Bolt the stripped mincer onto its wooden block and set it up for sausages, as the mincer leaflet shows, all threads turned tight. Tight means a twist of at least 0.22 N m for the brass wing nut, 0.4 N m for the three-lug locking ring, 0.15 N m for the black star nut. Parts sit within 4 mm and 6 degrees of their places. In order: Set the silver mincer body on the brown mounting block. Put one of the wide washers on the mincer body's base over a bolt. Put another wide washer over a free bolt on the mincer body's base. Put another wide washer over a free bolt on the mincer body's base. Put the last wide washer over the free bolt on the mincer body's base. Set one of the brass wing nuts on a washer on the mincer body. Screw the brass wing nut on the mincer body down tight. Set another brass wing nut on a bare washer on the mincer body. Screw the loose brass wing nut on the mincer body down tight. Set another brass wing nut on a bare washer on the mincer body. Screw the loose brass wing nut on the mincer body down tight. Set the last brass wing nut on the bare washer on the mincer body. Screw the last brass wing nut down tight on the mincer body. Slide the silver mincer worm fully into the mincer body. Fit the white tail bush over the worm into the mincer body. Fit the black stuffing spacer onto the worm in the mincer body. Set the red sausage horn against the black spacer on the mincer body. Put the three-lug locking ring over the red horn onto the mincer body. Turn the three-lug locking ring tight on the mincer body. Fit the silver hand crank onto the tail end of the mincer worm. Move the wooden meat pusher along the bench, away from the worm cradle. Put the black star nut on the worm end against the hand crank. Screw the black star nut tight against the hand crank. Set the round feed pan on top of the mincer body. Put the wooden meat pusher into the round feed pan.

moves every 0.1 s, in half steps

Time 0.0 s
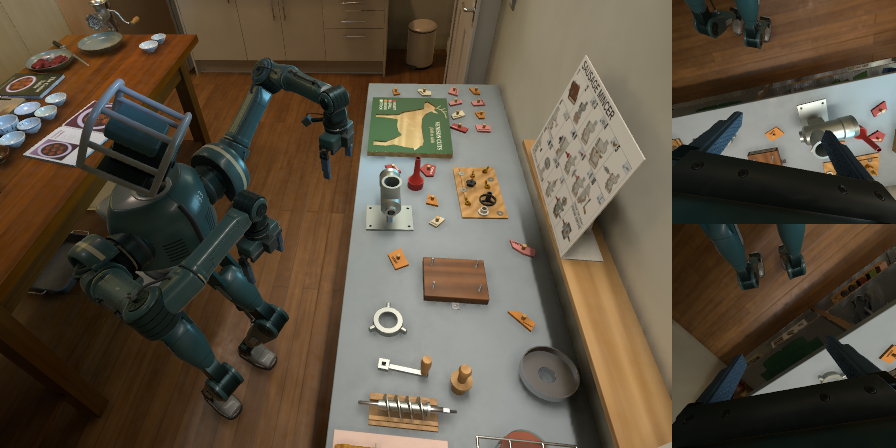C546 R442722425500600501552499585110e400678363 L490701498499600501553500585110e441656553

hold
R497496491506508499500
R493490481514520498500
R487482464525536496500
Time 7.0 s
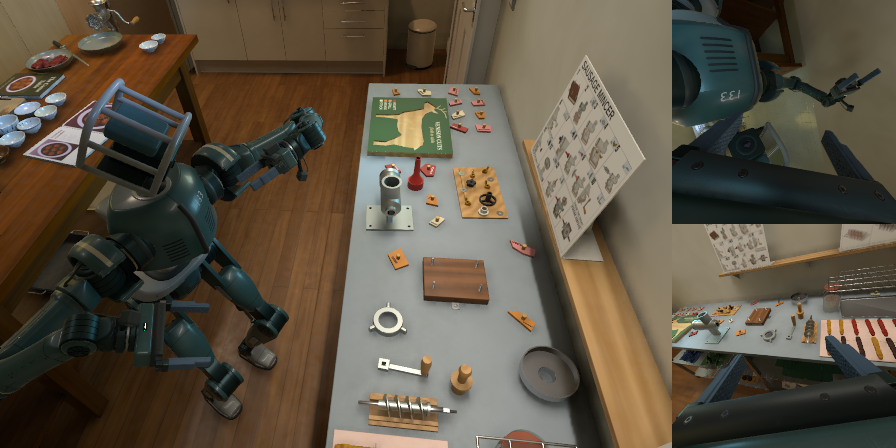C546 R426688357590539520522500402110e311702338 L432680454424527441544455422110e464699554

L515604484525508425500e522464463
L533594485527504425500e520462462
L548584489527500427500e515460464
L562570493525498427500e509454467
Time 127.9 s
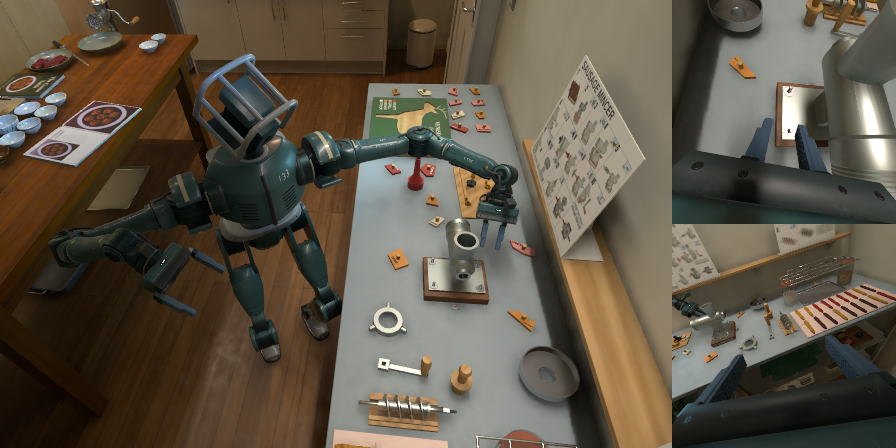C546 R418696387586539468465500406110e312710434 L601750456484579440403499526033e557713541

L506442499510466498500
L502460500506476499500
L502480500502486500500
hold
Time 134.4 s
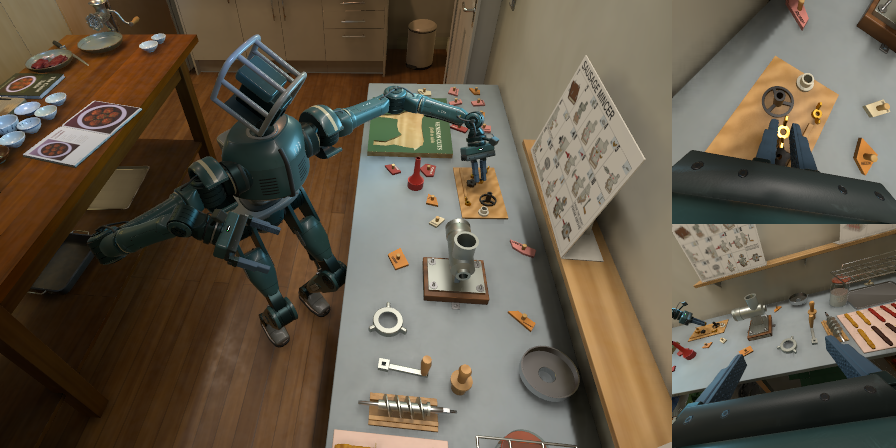C546 R452696416591539489488500401110e337710436 L616763544514583446404499473017e544714608

L398462452501478504500
L394464450503476507500e463496545
L394468450503476507500e473498530
L397470444501476506500e483500518
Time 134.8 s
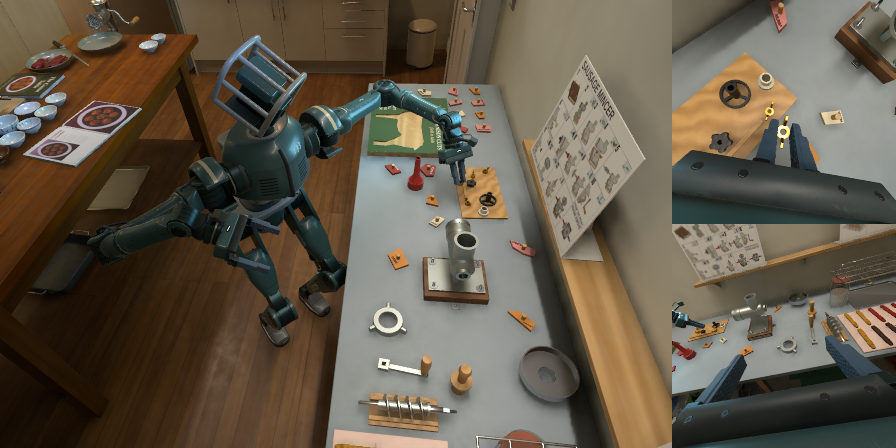C546 R452696416591539489488500401110e337710436 L594756534521585451410497456017e535713619

L405474431501476504500e502500498
L417482417502478502500
L432490401500478500500
L447500393500478500500
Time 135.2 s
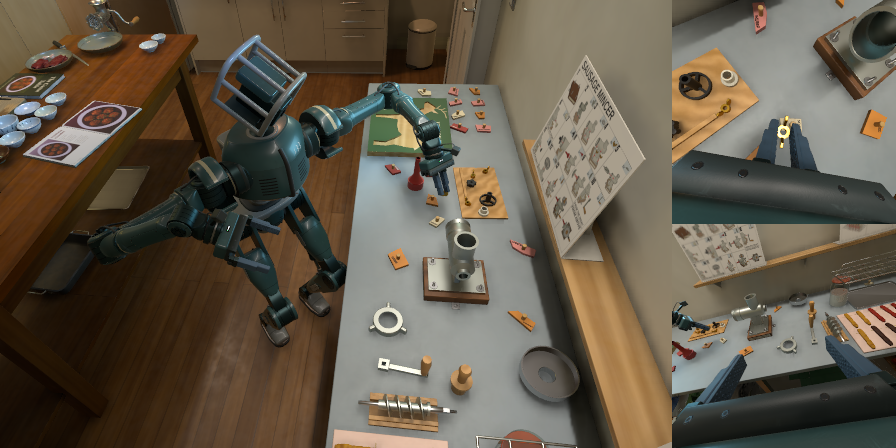C546 R452696416591539489488500401110e337710436 L577752516528585455418496442017e539713614

L456504386498480498500
L461506383499482496500
L462504387499482496500e556504383
L460504385499480496500e547500372
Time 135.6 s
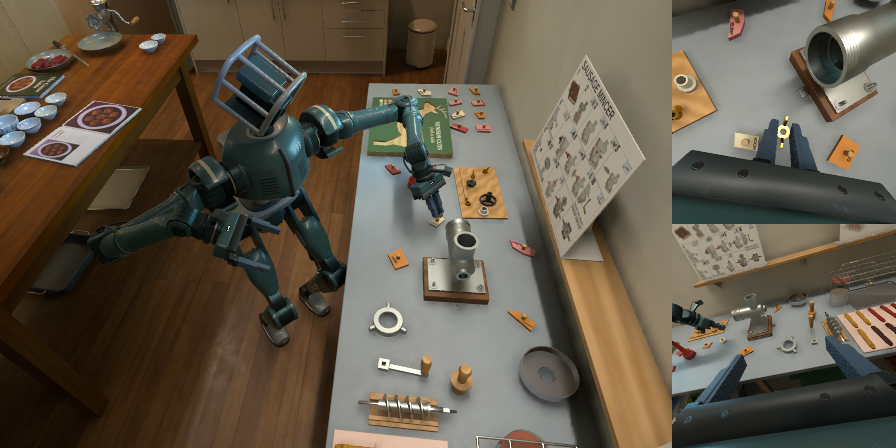C546 R452696416591539489488500401110e337710436 L569753491536584459427498432017e552714592

L460504385497480495500e534502364
L460506387499480496500e523502362
L465506398499482496500
L471508413499486496500
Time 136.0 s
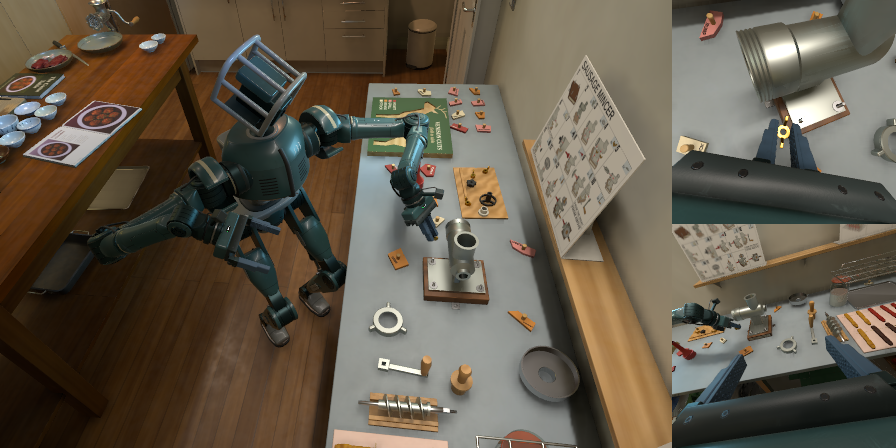C546 R452696416591539489488500401110e337710436 L561755468544582464437500422017e558715563

L477516438498490498500
L487528466
L496528487
hold
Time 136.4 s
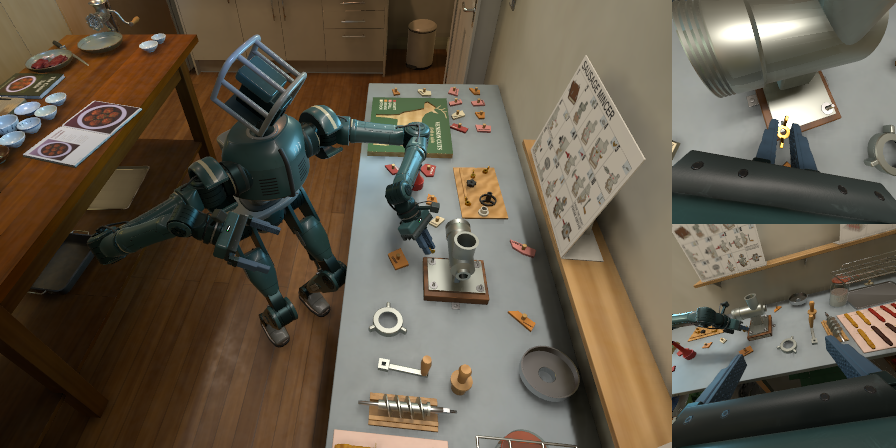C546 R452696416591539489488500401110e337710436 L559760462546582465440500420017e557717553

L498502500500500500500
hold
L500500500
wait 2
L512504490
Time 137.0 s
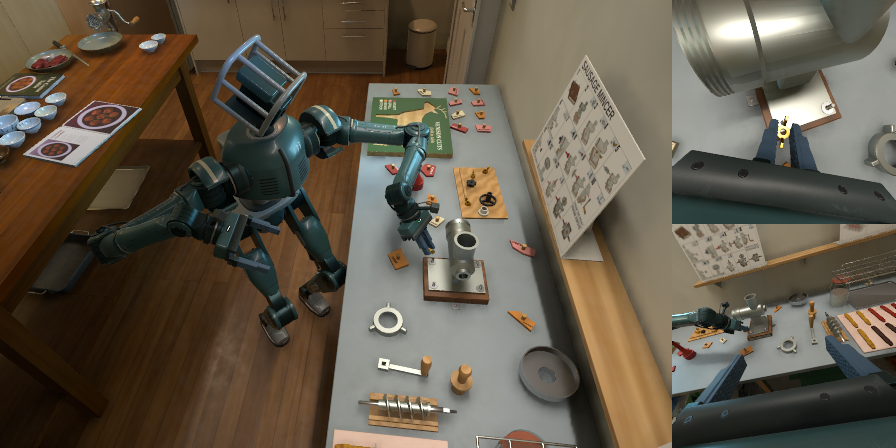C546 R452696416591539489488500401110e337710436 L558760462546582465440500420017e557717552

L521510481
L519518483500498498500
L509522491
L505520497500500500500
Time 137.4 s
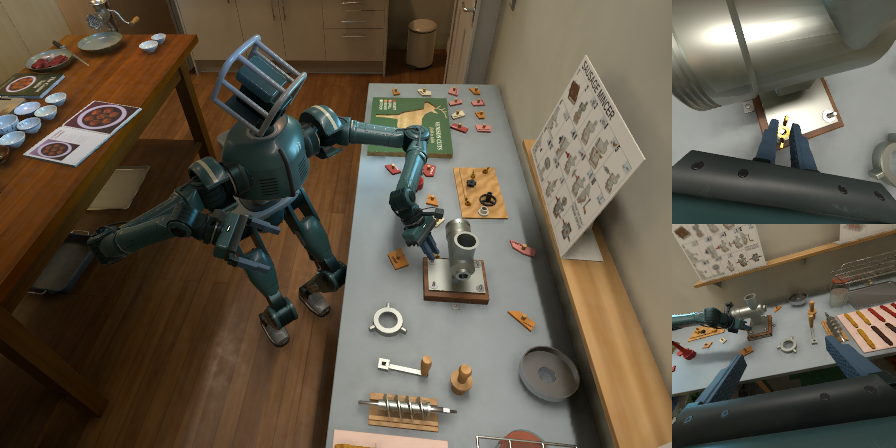C546 R452696416591539489488500401110e337710436 L562763459547582466440500420017e556719550

L502516500
L500510500
hold
hold
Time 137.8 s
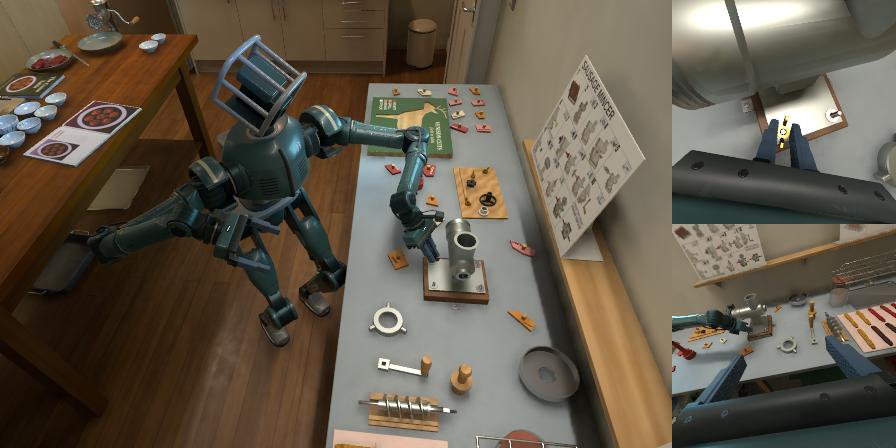C546 R452696416591539489488500401110e337710436 L562765458546582466440500420017e556720550

hold
L500508500
L500514500
L500512500
hold
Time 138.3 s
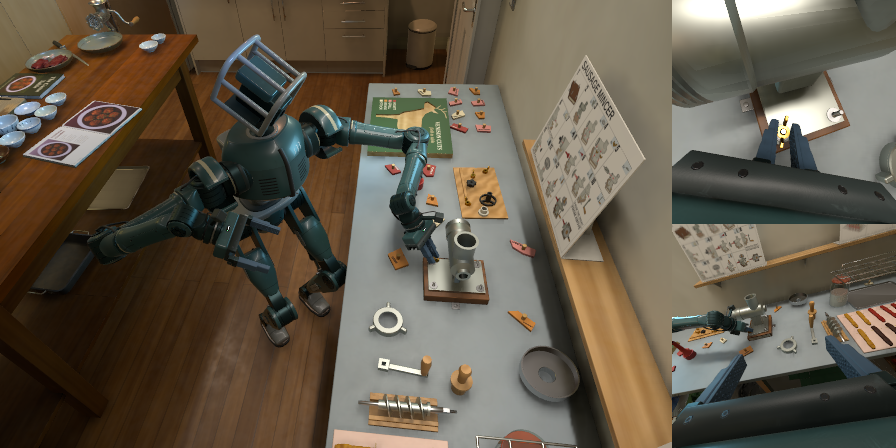C546 R452696416591539489488500401110e337710436 L562767458546582465440500420017e556720550

hold
L500500500500500500500
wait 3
L500500500500500500517
hold
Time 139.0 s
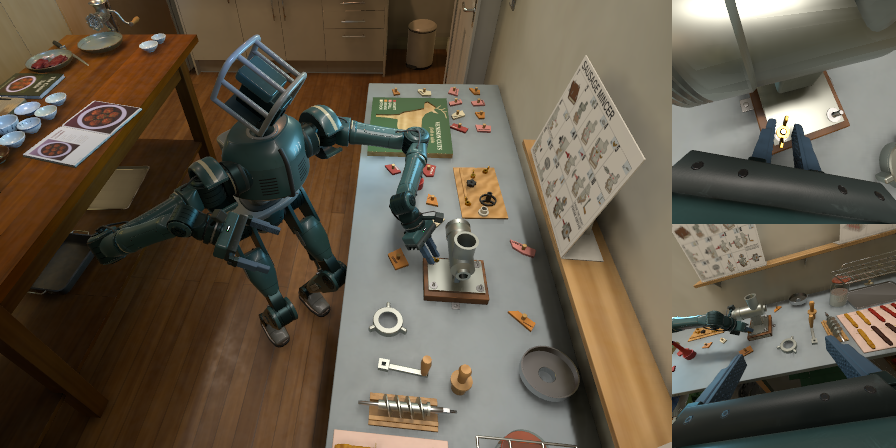C546 R452696416591539489488500401110e337710436 L562767458546582465440500420028e556720550

hold
hold
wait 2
L493488505
L483476506502504502540
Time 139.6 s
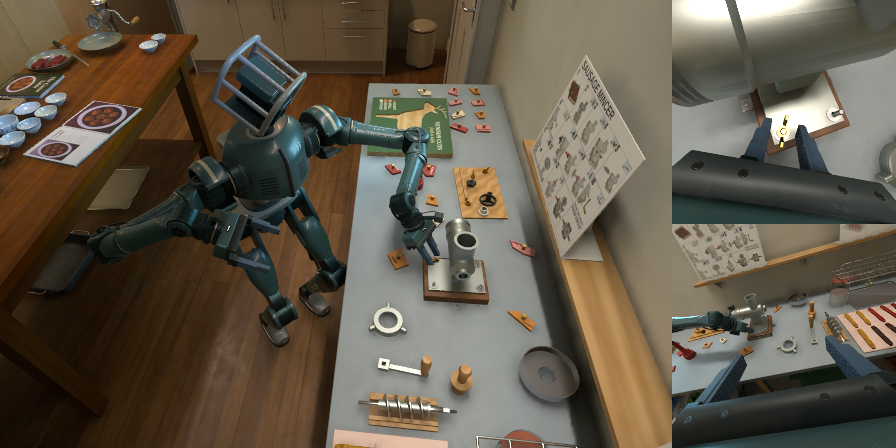C546 R452696416591539489488500401110e337710436 L561766459546582465440500420034e556720550

L469472491504514503540
L461478474504524503540
L470486469502524502540
L483494475501520504540
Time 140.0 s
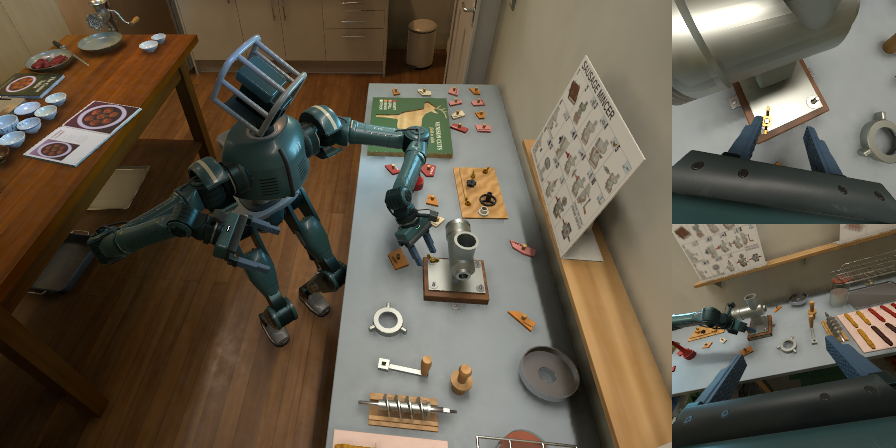C546 R452696416591539489488500401110e337710436 L555761455540583461430500429062e556718548

L494500485502512502540
L499500496500504500536
L500500500
hold
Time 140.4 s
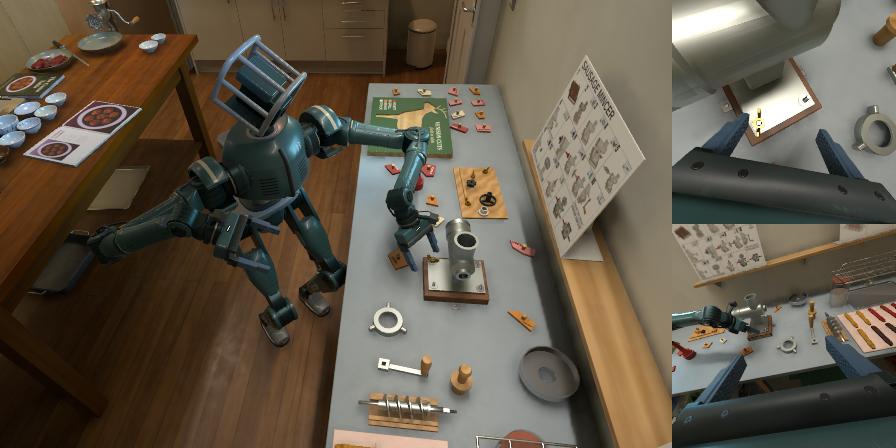C546 R452696416591539489488500401110e337710436 L554761453537584460426500433098e556718548

hold
hold
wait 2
L500502502
hold
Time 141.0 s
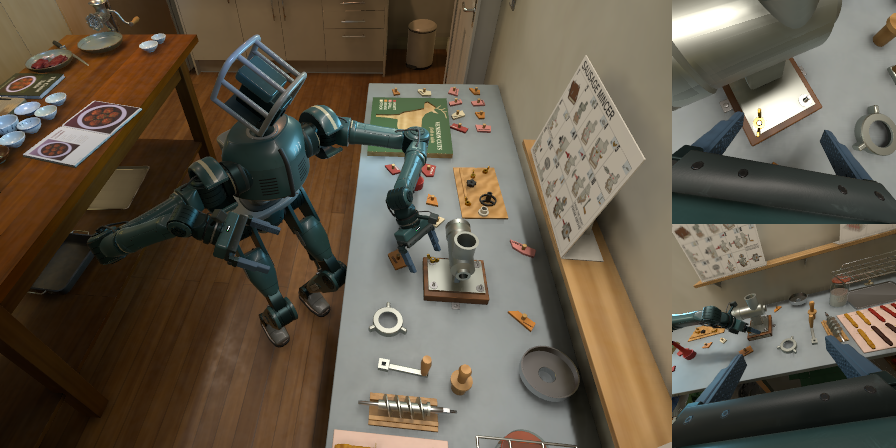C546 R452696416591539489488500401110e337710436 L554761454537584460426500432107e556718548

hold
hold
L502512498
L500522498
L499524496
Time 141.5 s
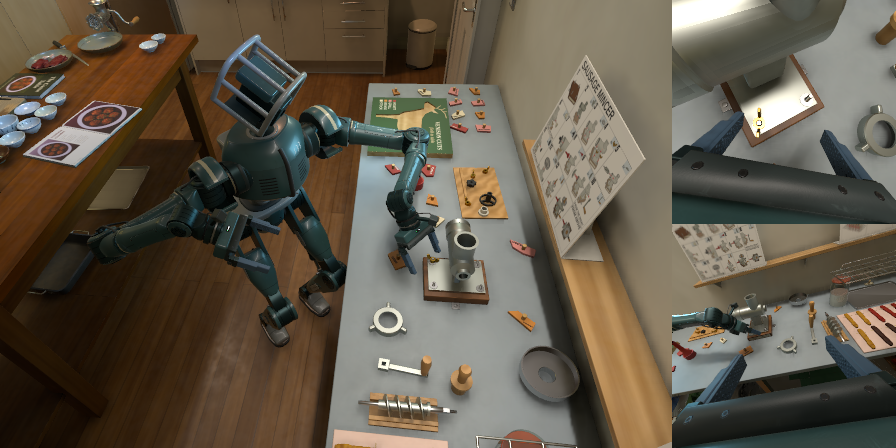C546 R452696416591539489488500401110e337710436 L554764453537584460426500432107e556719548

L499518490
L511510481
L521504471
L512500463
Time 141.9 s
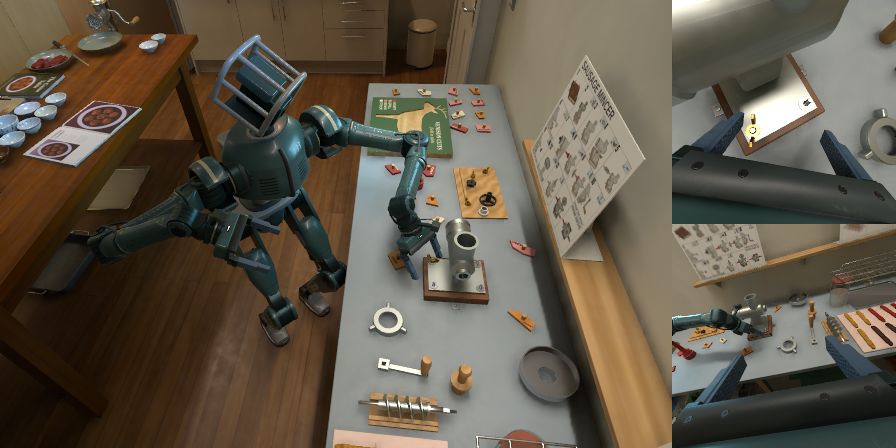C546 R452696416591539489488500401110e337710436 L556766450537584460426500432107e555721545

L494500461
L475498466500500500500
L463498474
L459498492
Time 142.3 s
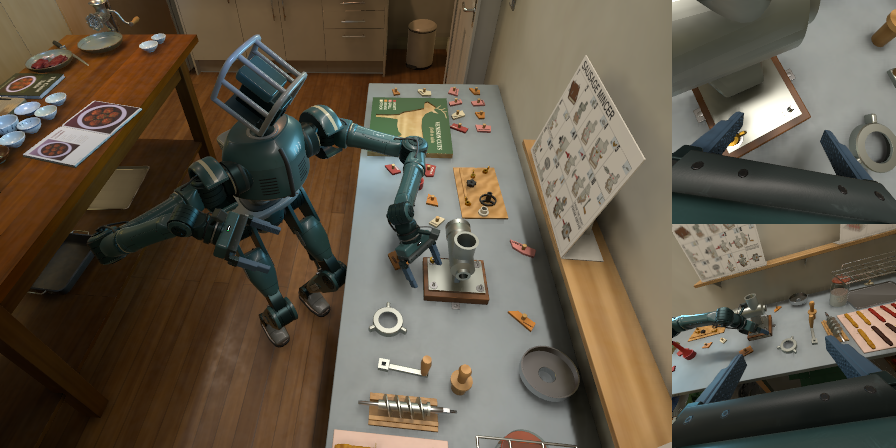C546 R452696416591539489488500401110e337710436 L553766443538584460427501432108e552721538

L456500512e502492502
L461502529e506496515
L466502535e507498519
L484502540
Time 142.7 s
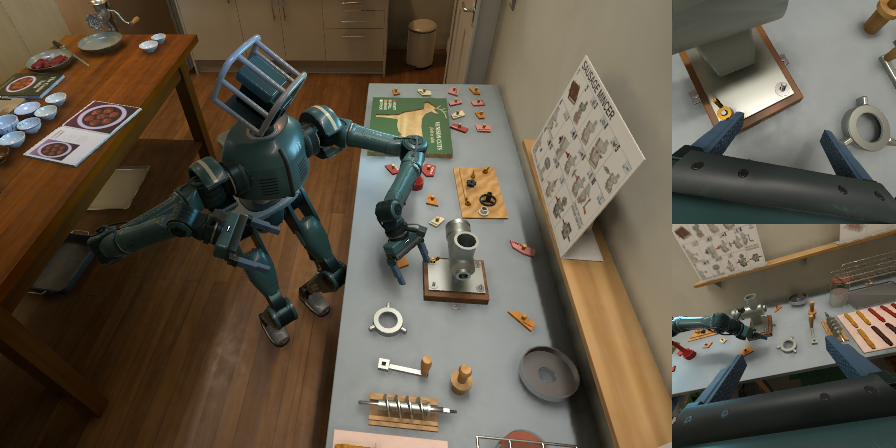C546 R452696416591539489488500401110e337710436 L545766447537584459426500433107e553720539

L506500541
L525500538
L534502529
L539502510
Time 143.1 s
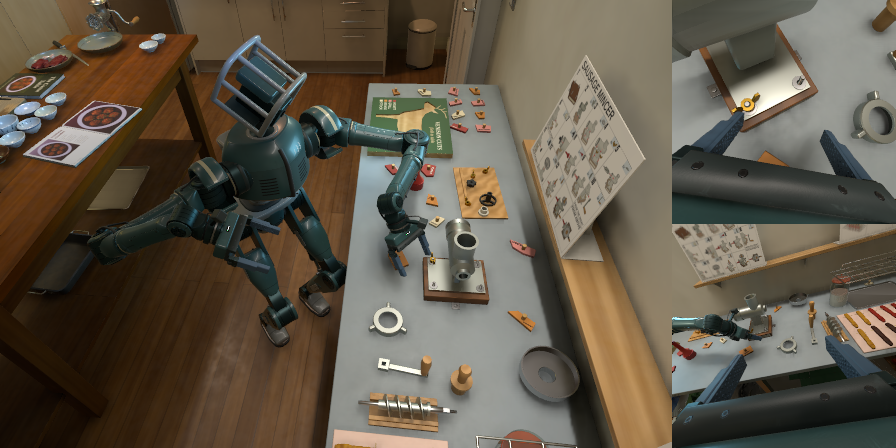C546 R452696416591539489488500401110e337710436 L548766455537584459426500433106e555720547

L540500488
L541500472
L534500465
L516500460
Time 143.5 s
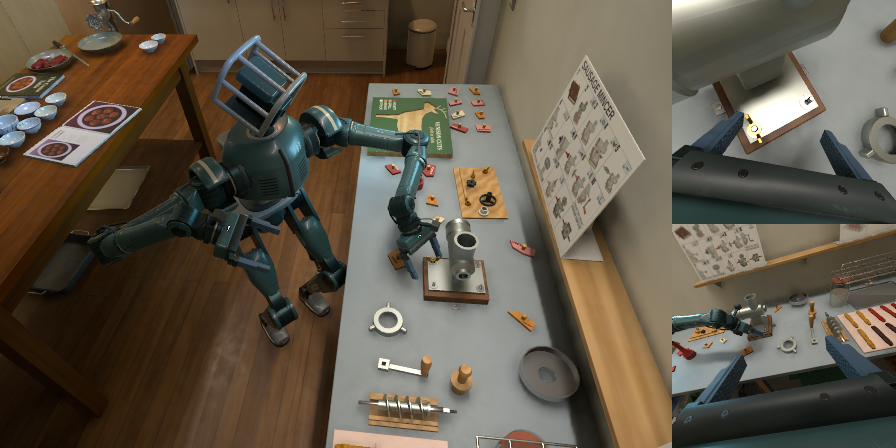C546 R452696416591539489488500401110e337710436 L556766450537584460426500432107e555720545

L498500459
L479498463
L468500471
L459500488
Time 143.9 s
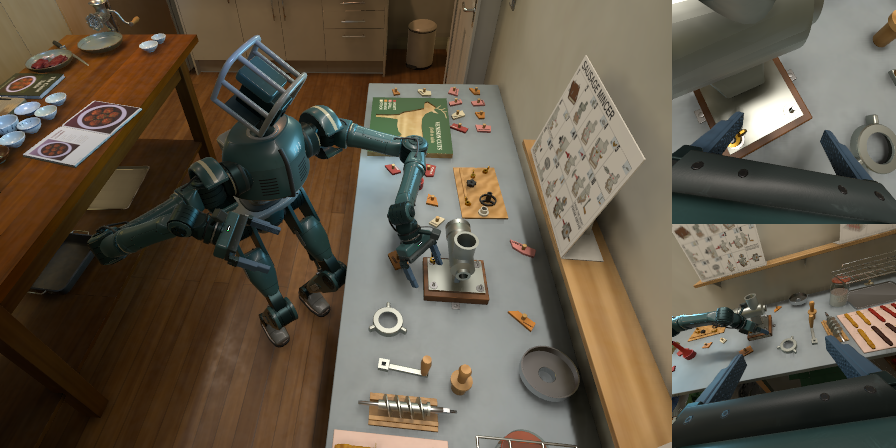C546 R452696416591539489488500401110e337710436 L554766443537584460427500432108e553721538

L457500506
L460502524
L467502533
L478504539
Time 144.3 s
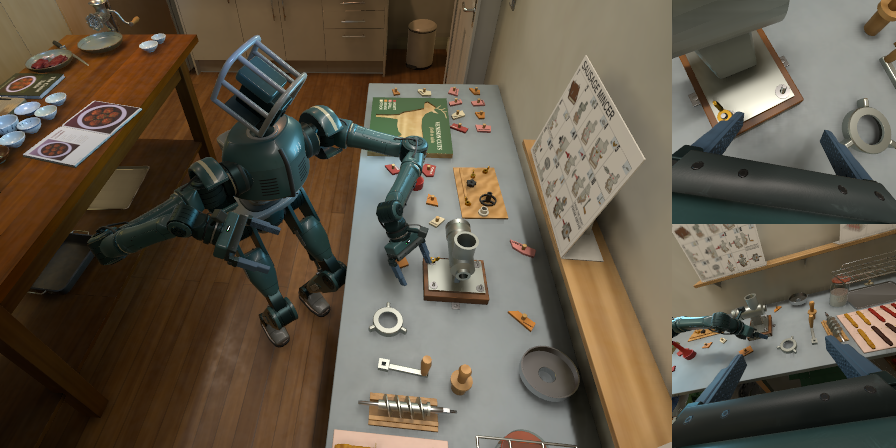C546 R452696416591539489488500401110e337710436 L545766447537584459426500433107e553721539

L498500542
L516502541e512490540
L531502533e511488538
L540502514e505496521
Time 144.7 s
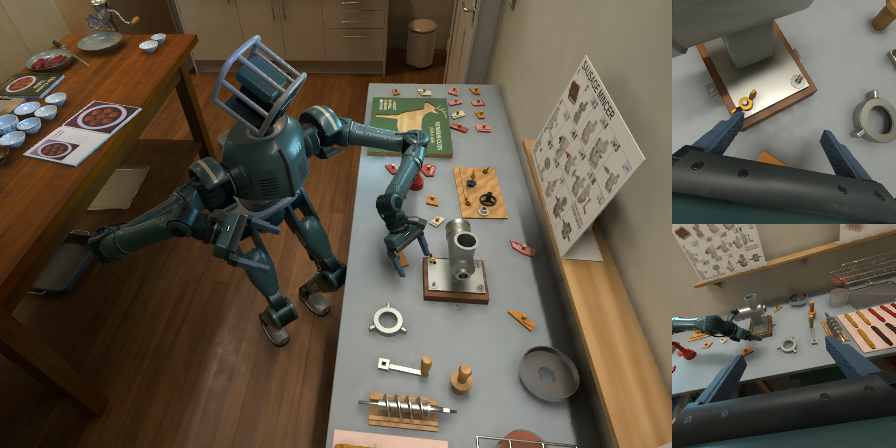C546 R452696416591539489488500401110e337710436 L547767454537584459426500433106e555720547

L543500494
L540500478
L533500467
L520500459
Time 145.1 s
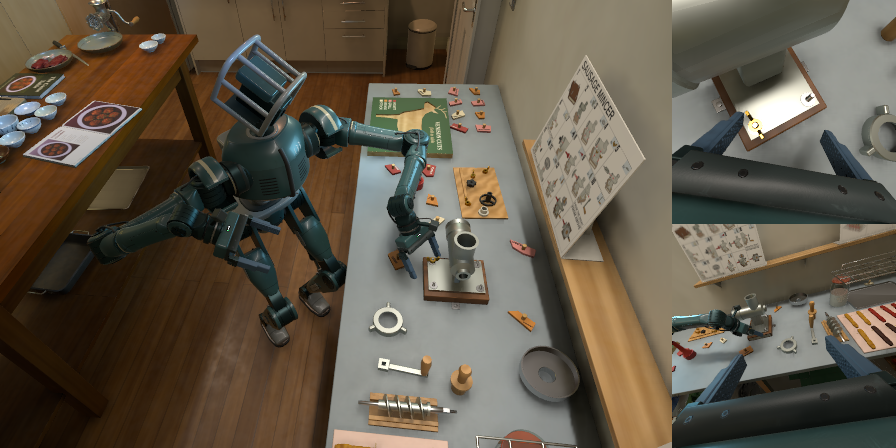C546 R452696416591539489488500401110e337710436 L556767451537584460427500432107e555720546

L510500461
L502498474
hold
hold
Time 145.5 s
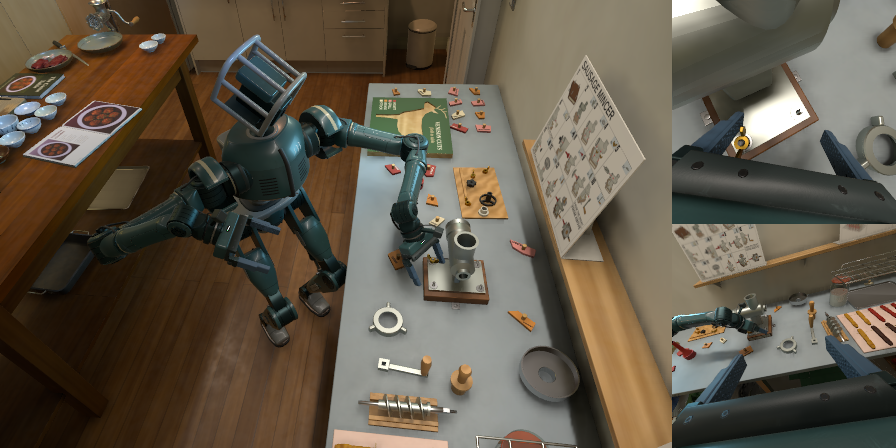C546 R452696416591539489488500401110e337710436 L557767445537584460427500432107e554720541

hold
hold
L484500487
L469502477
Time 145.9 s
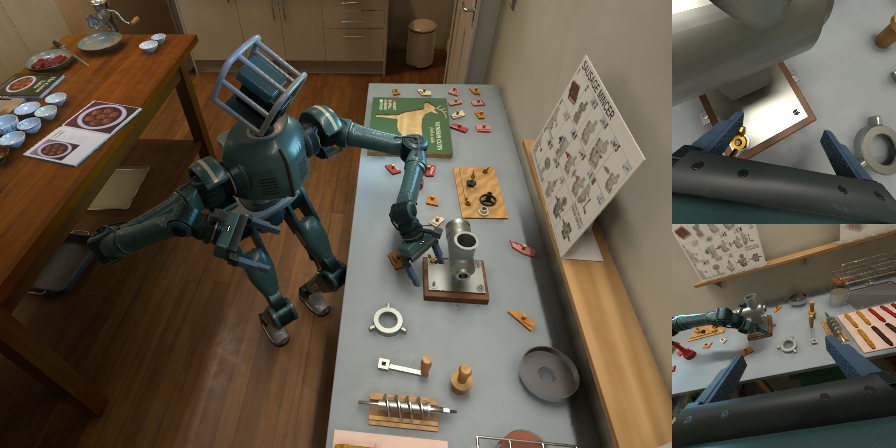C546 R452696416591539489488500401110e337710436 L555767444537584460427500432107e553720540

L458502484
L455500501
L457502518
L465502531
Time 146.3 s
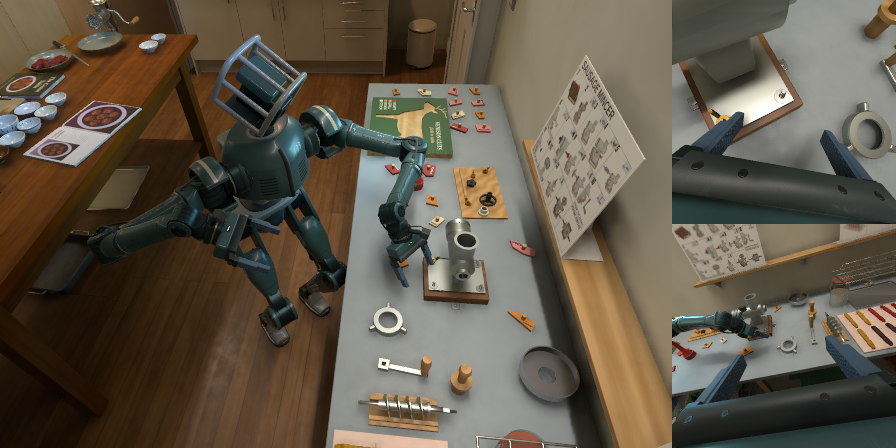C546 R452696416591539489488500401110e337710436 L547766445537584459426500433107e553721538

L476504539
L492502541
L510502540
L527500534
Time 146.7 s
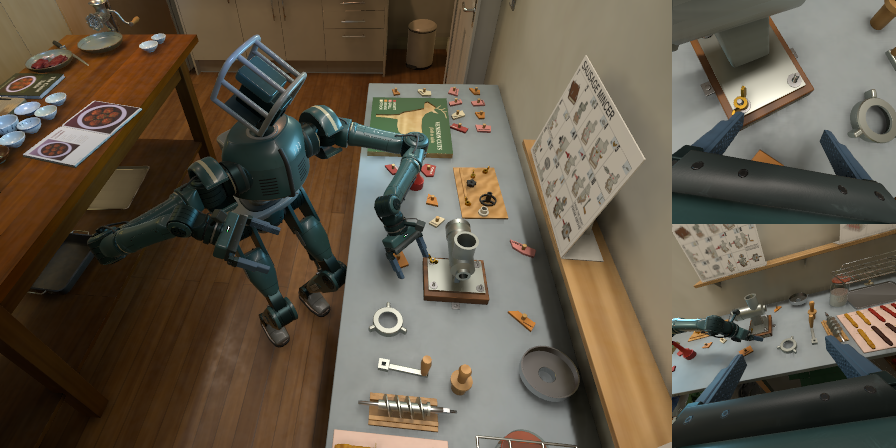C546 R452696416591539489488500401110e337710436 L546767453537583459426500433106e555721544

L538500518
L544500501
L543500482e499494494
L537500471e495492477
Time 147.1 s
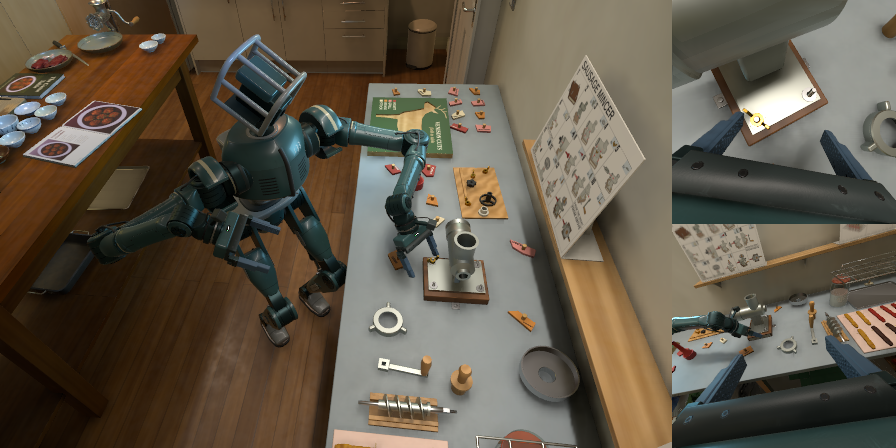C546 R452696416591539489488500401110e337710436 L554767453537584460427500432107e555721547

L524498459
L514500458
L492500460
L473500466
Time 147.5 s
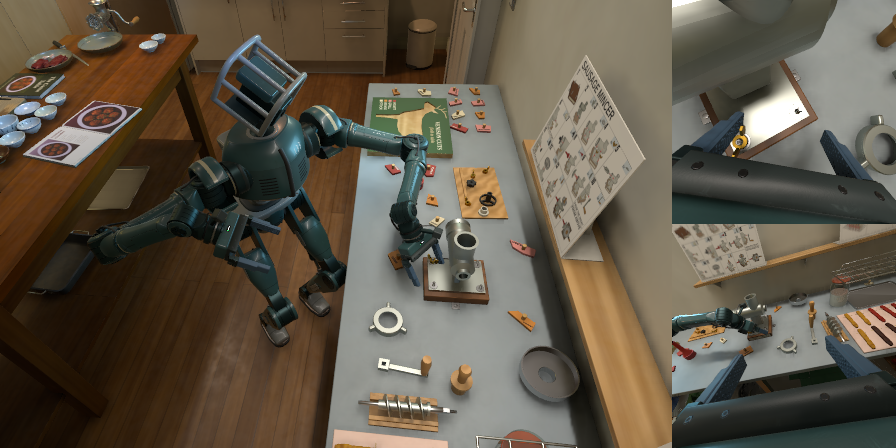C546 R452696416591539489488500401110e337710436 L556767444537584460427500432107e554720540

L461500480
L456500496
L457500514
L465502529
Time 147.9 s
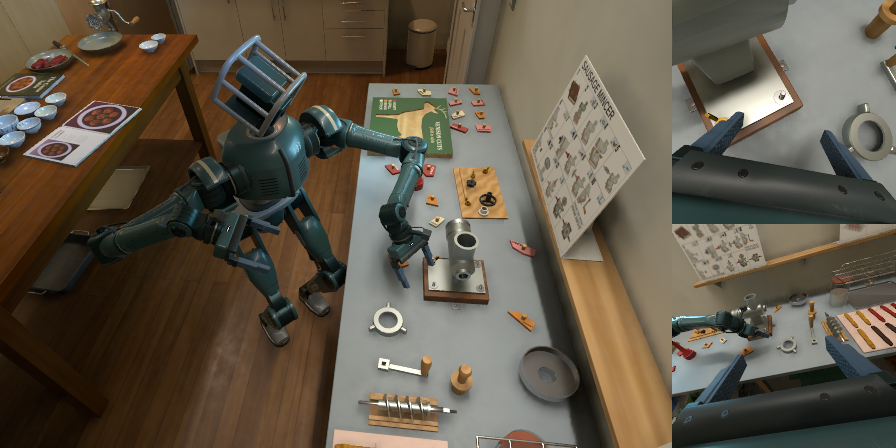C546 R452696416591539489488500401110e337710436 L547767445537584459426500433107e552721537

L472502538
L484502542
L506502539
L525502536
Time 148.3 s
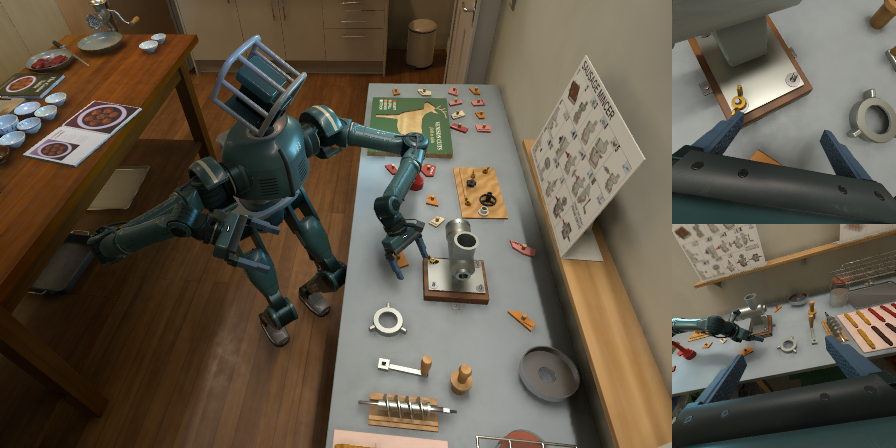C546 R452696416591539489488500401110e337710436 L546767453537584459426500433106e554721543

L539502522
L545502509
L542500488e500490498
L535500471
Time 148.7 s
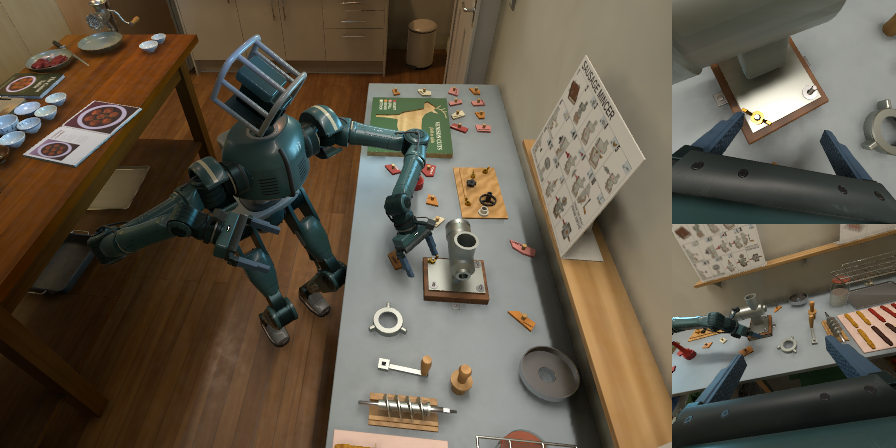C546 R452696416591539489488500401110e337710436 L554767453537584460427500432107e555721548

L524498461
L518500460
L506500471
L497500481
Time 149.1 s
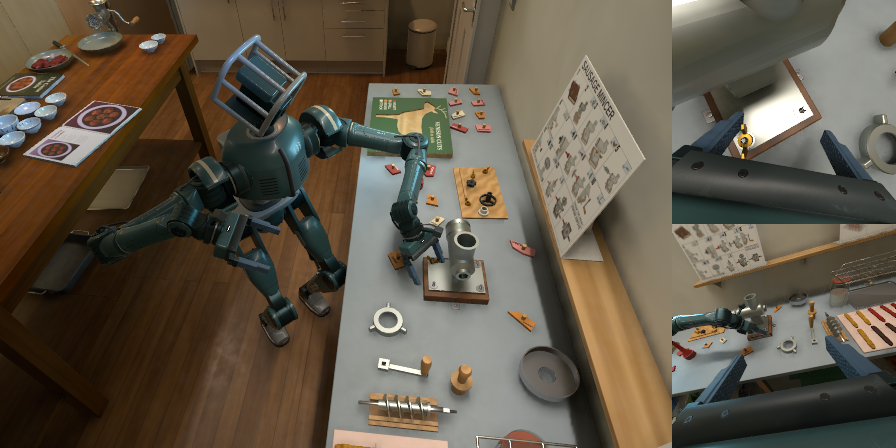C546 R452696416591539489488500401110e337710436 L557767447537584460427500432107e554720542

L490498486
L488498484
L488498488
L489498490
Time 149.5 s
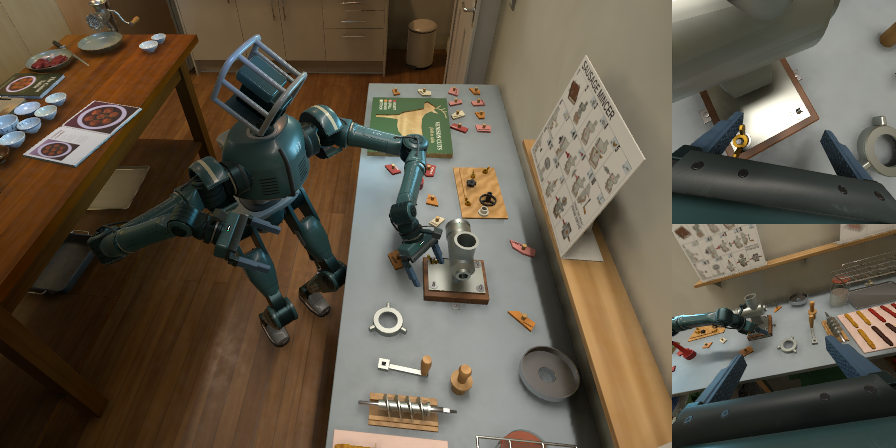C546 R452696416591539489488500401110e337710436 L556768445538584461427501431108e553720540

hold
hold
hold
L484498485
L479498481
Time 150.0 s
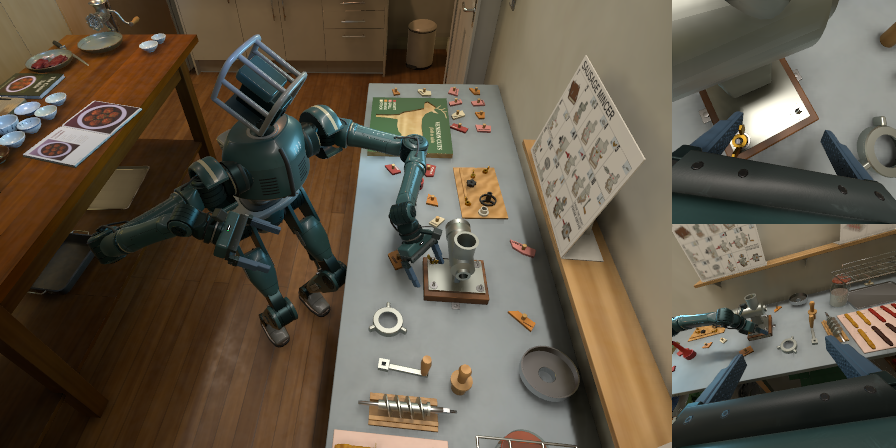C546 R452696416591539489488500401110e337710436 L556768445538584462428501431109e553720539

hold
hold
L480496485
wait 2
L472496482
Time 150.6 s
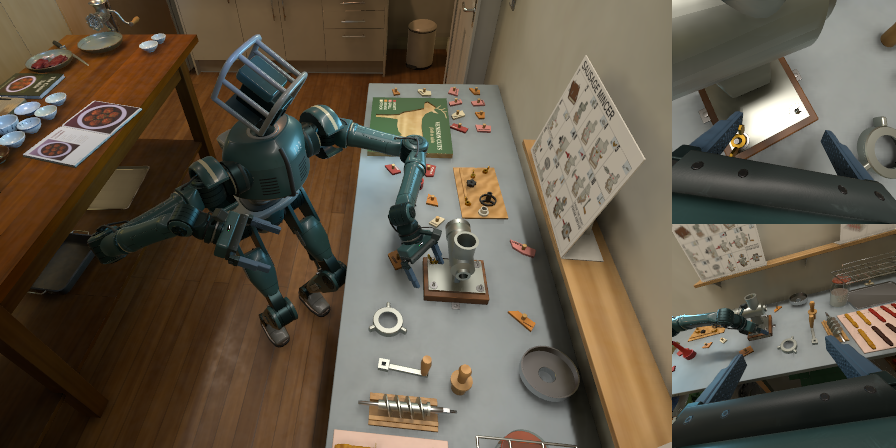C546 R452696416591539489488500401110e337710436 L556768445539584462428502431109e553720539

L469496479
L467496479
L468496481495506503507
hold
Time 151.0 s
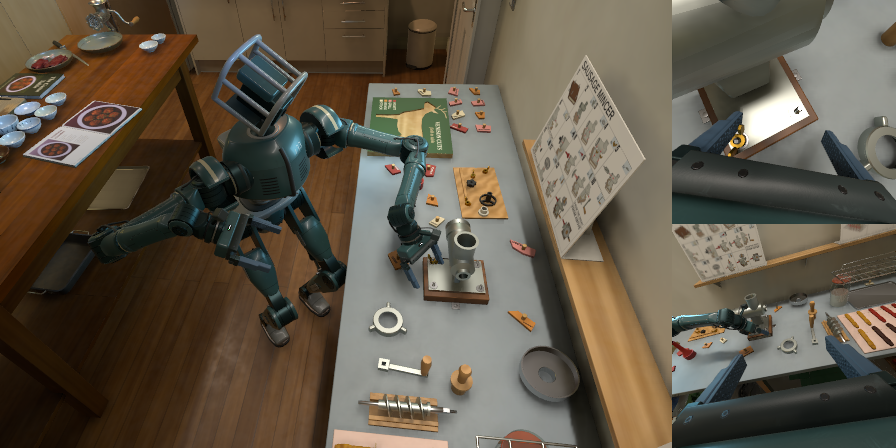C546 R452696416591540489488500401110e337710436 L556768445540584462428503431110e553720538

hold
hold
L482492485
L491484491495504505490
L496462499497500504500
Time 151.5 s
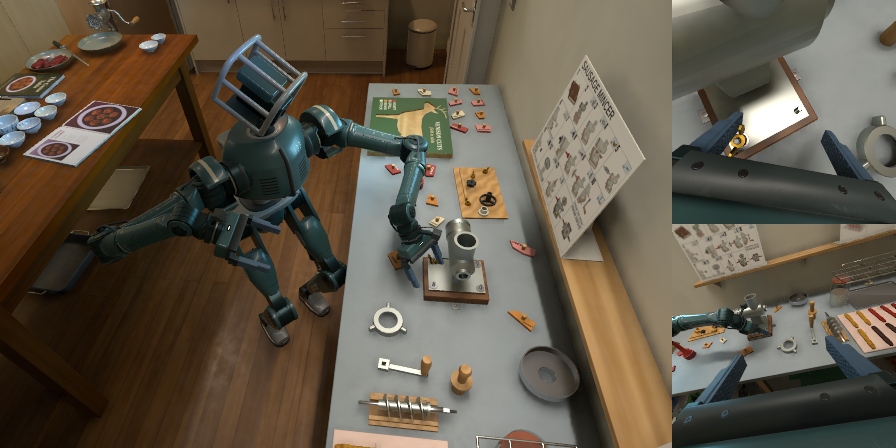C546 R452696416591539489488500401110e337710436 L556767445538584462428501431106e553720539

L494440513498496502460
L488446555500484502460
L489464601502470502460
L496484625504464503460
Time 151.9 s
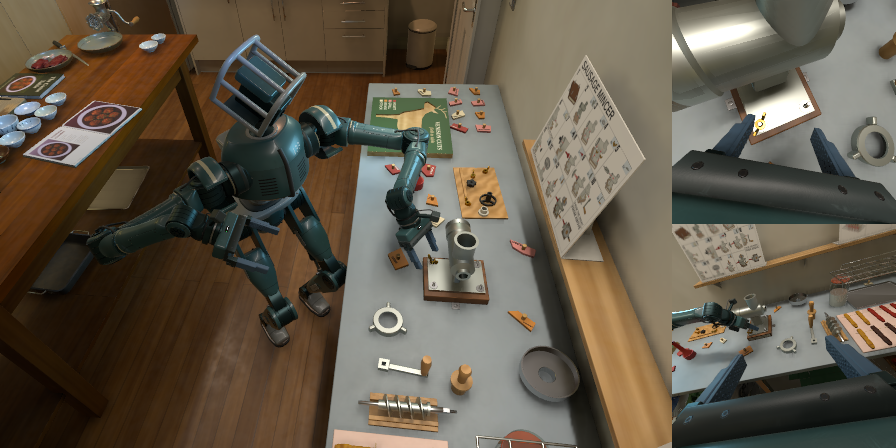C546 R451696416591539489488500401110e337710436 L555758456541584466436500423074e555716547

L497486629504462503460e513488577
L506486626504460503500e510484580
L522488627502460500500
L541488621500460500500
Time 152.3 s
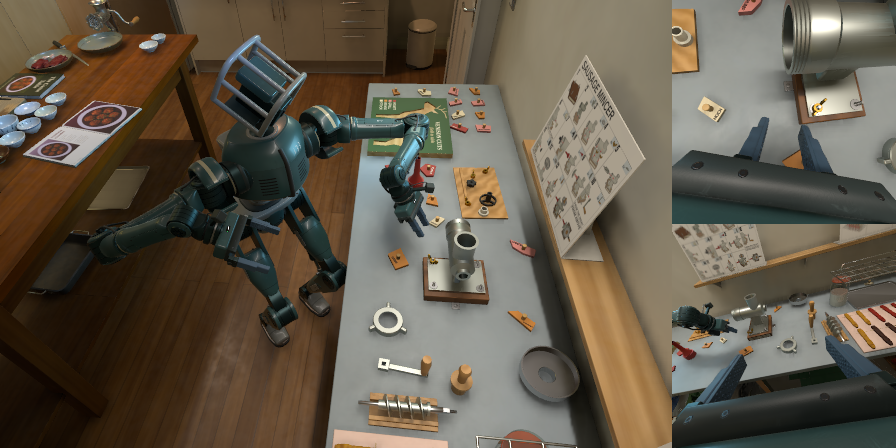C546 R452696416591539489488500401110e337710436 L557755483548585479459500409038e558714564

L556486615500460500500
L566488611498460498500
L571490608498462498500
L571488606496462497500
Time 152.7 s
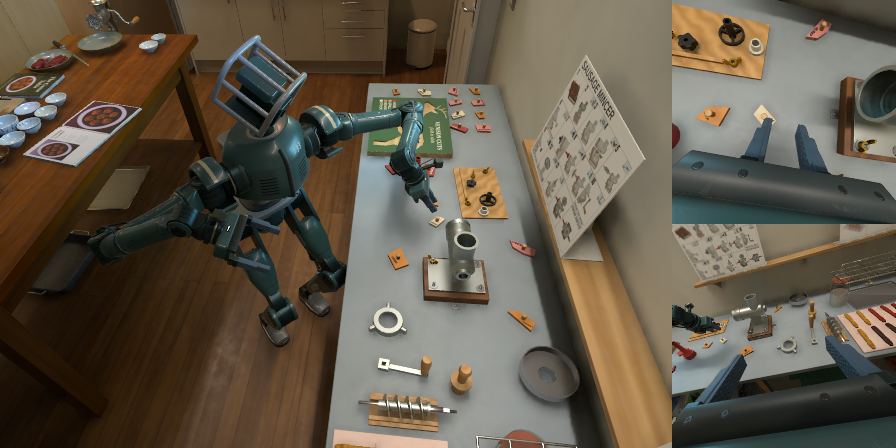C546 R452696416591539489488500401110e337710436 L570752506553585492486499401034e555714584

L571488606497462495500
L570488603499464496500
L572490602499464496500
L576498598498464498500
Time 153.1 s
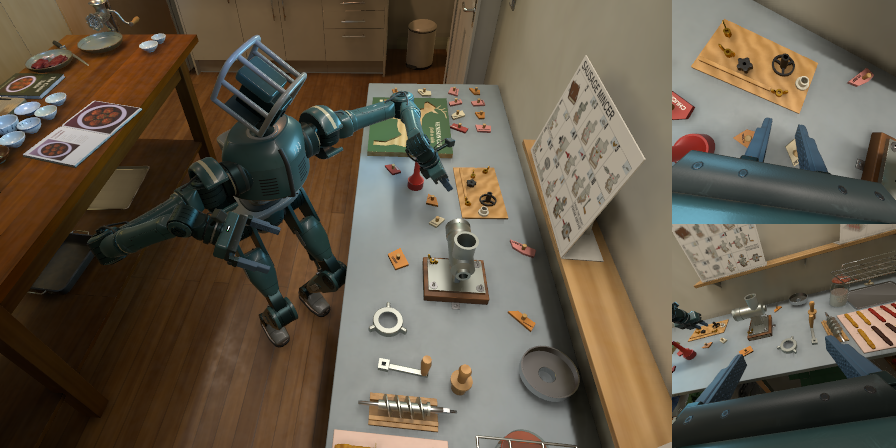C546 R452696416591539489488500401110e337710436 L585750528556583504513496401034e549714600

L581508597498466498500
L583518591500468498500
L586524586502472498500
L587530580504474501500
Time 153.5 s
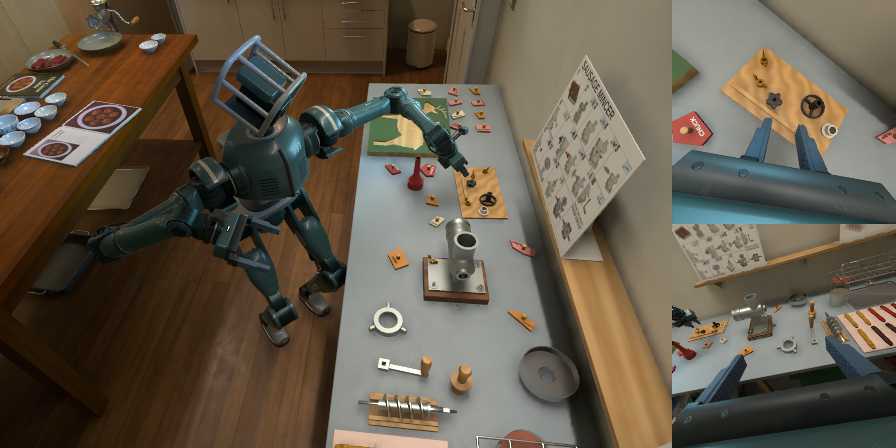C546 R452696416591539489488500401110e337710436 L603753547554583517536496407034e545714607

L590534578504474501500
L588534576504474501500
L586534575504474501500
L580532571502476500500e518502474
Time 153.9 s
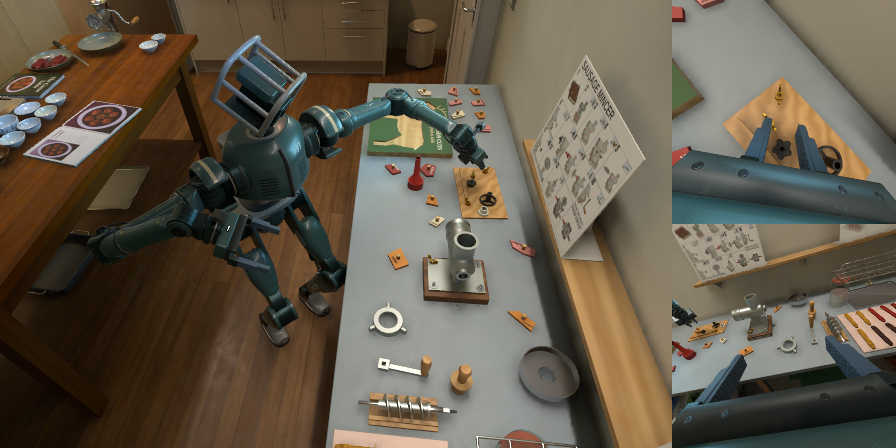C546 R452696416591539489488500401110e337710436 L622760564548583530554499416034e546715605

L570528561502480500500e519502470
L554520546502484498500e516502472
L536516530502490498500e513502480
L520508513
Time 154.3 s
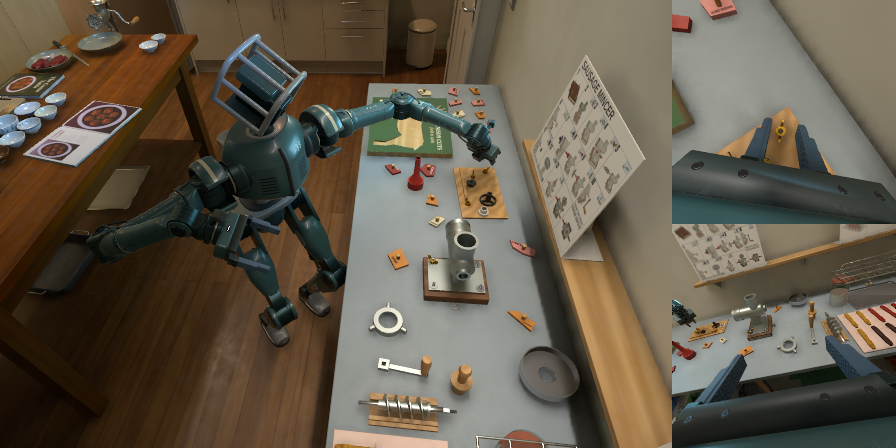C546 R452696416591539489488500401110e337710437 L634765575543582537564500423034e549715599

L508502503500498500500
L500500498
hold
hold
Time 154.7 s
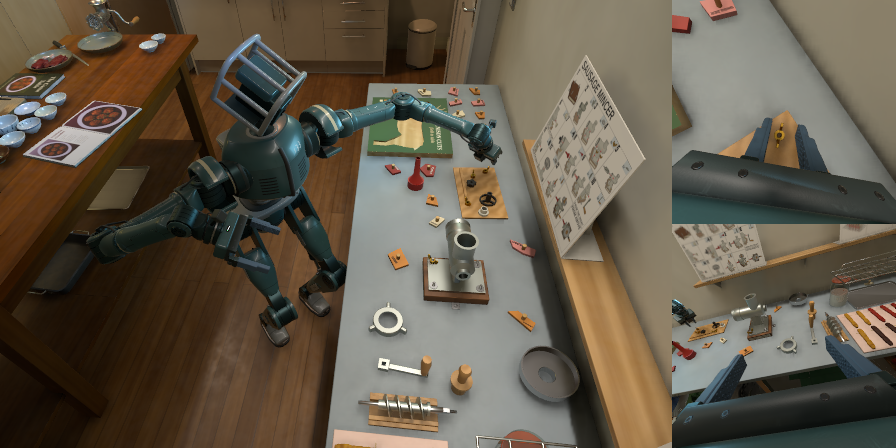C546 R452696416591539489488500401110e337710437 L634765576543582537565500424034e549715599

hold
L500514498
L498528498500502498500
L498540500
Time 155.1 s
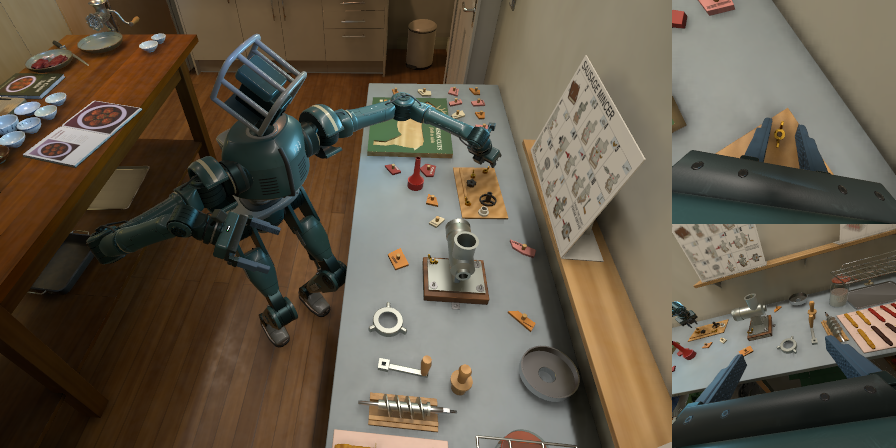C546 R452696416591539489488500401110e337710437 L634769575544582537564500423034e549716599

L498542500
L498538498
L498530498500502500500
hold
